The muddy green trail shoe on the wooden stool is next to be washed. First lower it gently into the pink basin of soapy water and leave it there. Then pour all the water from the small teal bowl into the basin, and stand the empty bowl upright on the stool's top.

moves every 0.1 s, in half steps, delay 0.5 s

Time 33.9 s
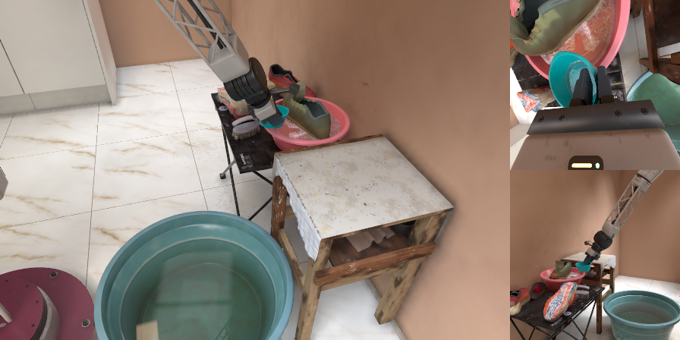C540 R520647484549582529517524404013e409483425

R500500500
hold
hold
R500494500490500499500
R499490501479500497500
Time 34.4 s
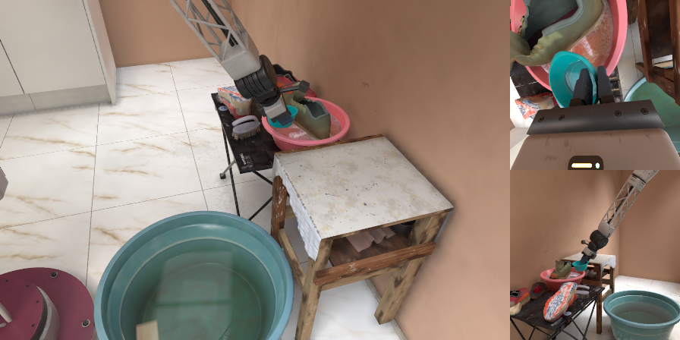C540 R525647485549583527517521404013e415482427

R499486504471500496500
R500484503469500496500
R499482504467500497500
R497484506467502497500
R499484507466502496500
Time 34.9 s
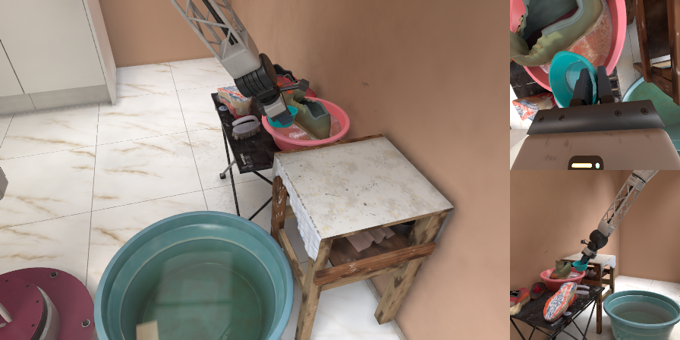C540 R525646485550584523518517403013e414482428

R502482510467500495500
R501484511469500496500
R499488510470500497500
R498488511470500497500
R498488511473500497500
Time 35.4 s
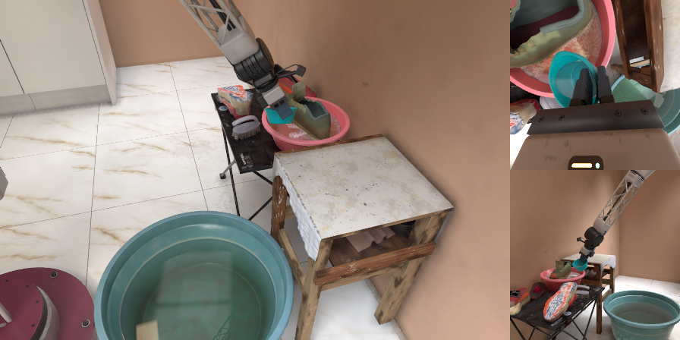C540 R525642486552585498517488402013e412480434

R498490514473500497500
R499488516471500496500
R499490516471500496500
R498492514471500496500
R498488517470500497500
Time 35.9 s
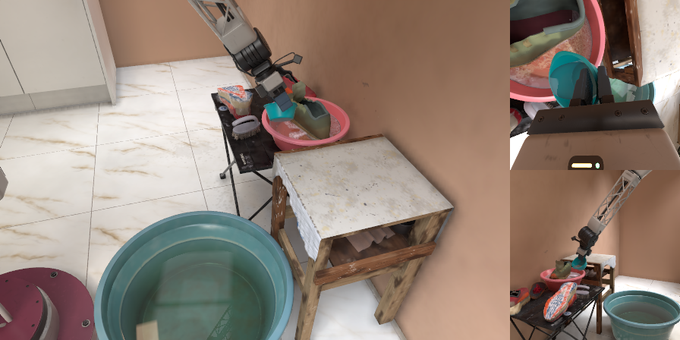C540 R525639488555580475517460410013e411481442

R498486520470500497500
R498488520469500496500
R497486521469500496500
R497488521466502496500
R498488526464500495500
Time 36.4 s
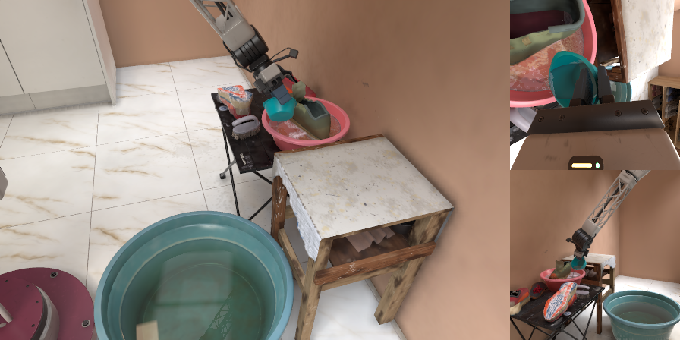C540 R524636492558569456515438423013e411485450

R496492529463500496500
R496492529463500496500
R497494527462500495500
R497498527462500495500
R498498526466500496500
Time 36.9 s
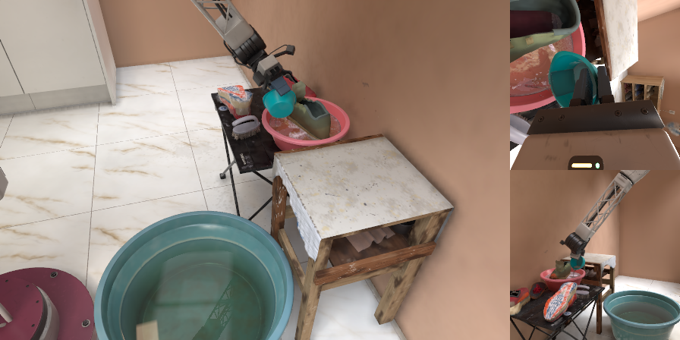C540 R523632498560551438512418444012e412492459

R498500523471500496500
R498500514483500498500
hold
hold
hold
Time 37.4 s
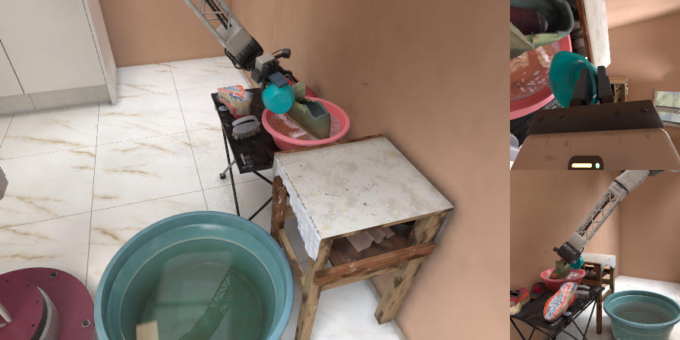C540 R523630505561525425509404475012e413503469

hold
R501500493510500501500
R502498483520500502500
R503496479529500504500
R503498476534500504500
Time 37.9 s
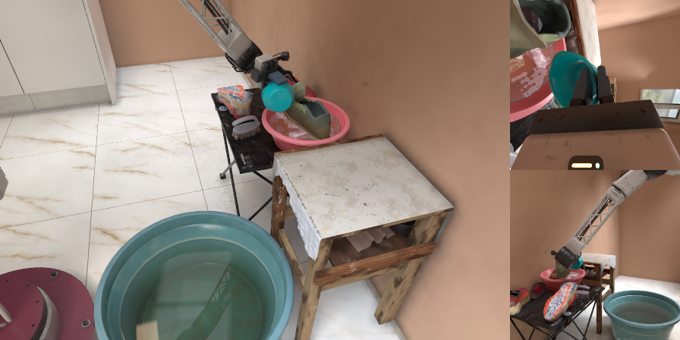C540 R522631508561517423508401485012e414509472

R501500472537500504500
R503500470537500504500
R504500471538500505500
R506500470538500505500
R509500457537502504500
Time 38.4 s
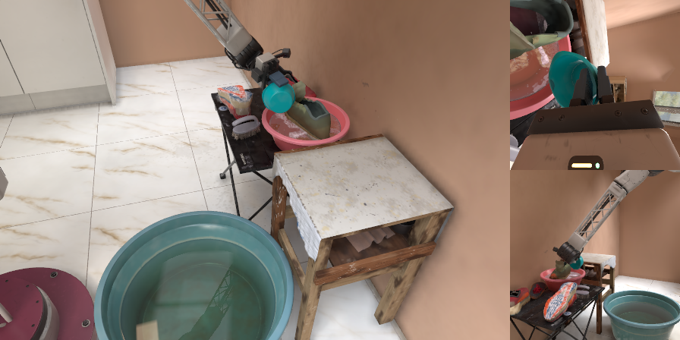C540 R523630504561529426510405470012e413503469

R517500445535506500500
R522502434537508498500
R525502428535510497500
R526500426535510497500
R525504425535510497500
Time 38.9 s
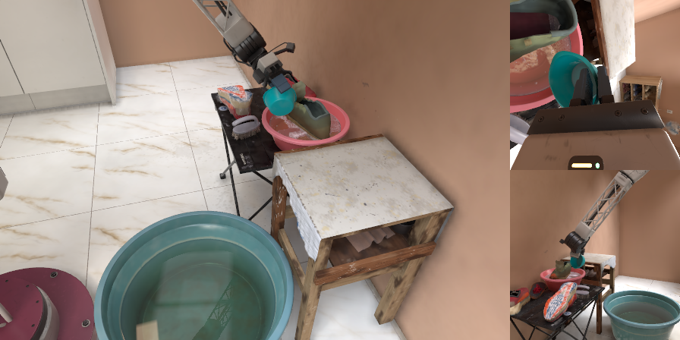C540 R524630496559555441513421440012e411491459

R526504426535510497500
R526502426535510497500
R525506425535510497500
R525504428537510495500
R525506428537510495500
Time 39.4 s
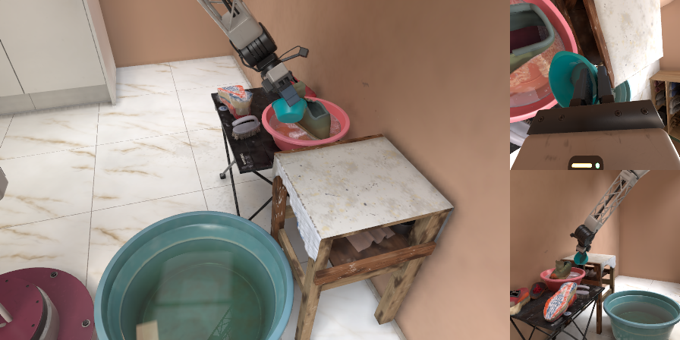C540 R530631478557570457505445417012e413481443

R526504429535510497500
R525508428535510497500
R525508431535510497500
R525510431535510497500
R525508434537510495500
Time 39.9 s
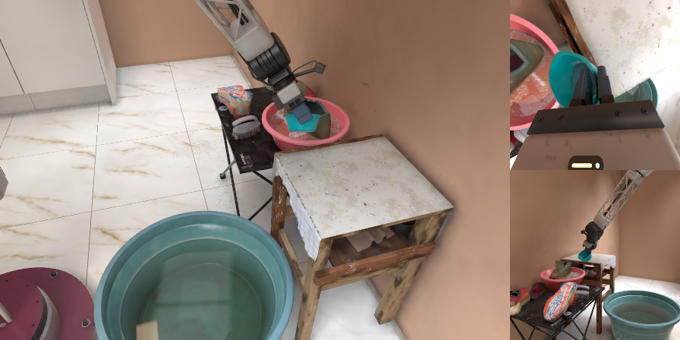C540 R537632459556579476496474403012e415476427

R522520434535510497500
R522530437534510495500
R520534445530508497500
R516534455524506497500
R513528468518506498500
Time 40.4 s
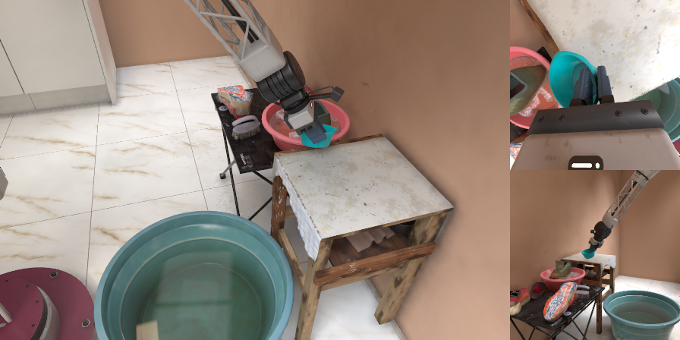C540 R544634441557582498486507401012e416476410

R507520477513504498500
R505510488
hold
hold
hold
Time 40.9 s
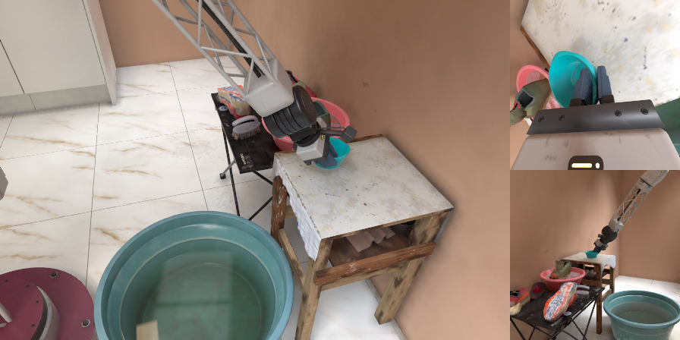C540 R549642426559579515479533408012e417485397

R500502500
R500506500
R500510500
R500512500
R500512500
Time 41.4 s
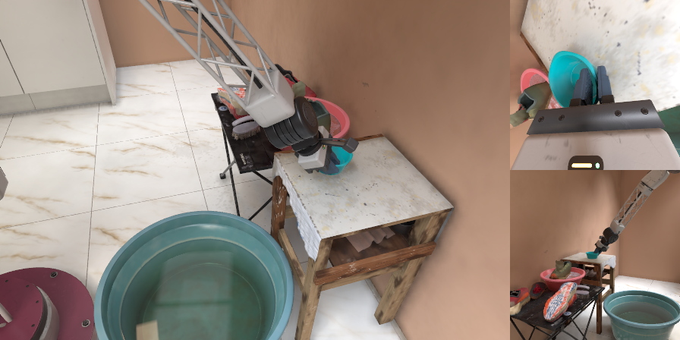C540 R550644424560578517478537410012e417489395

R500512500
R500500500
hold
hold
hold
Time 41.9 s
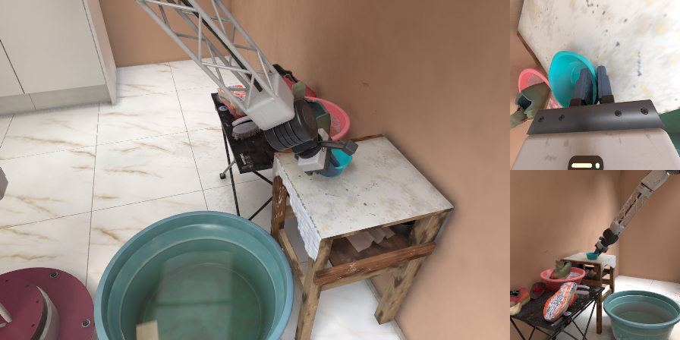C540 R550646424560578517478537410012e417491395

hold
hold
R500500500500500500530
hold
hold
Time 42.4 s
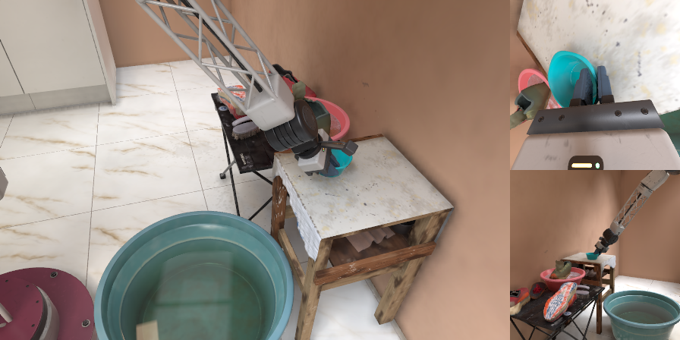C540 R550646424560578517478537410012e417491395

hold
hold
hold
R496494499
R483478495
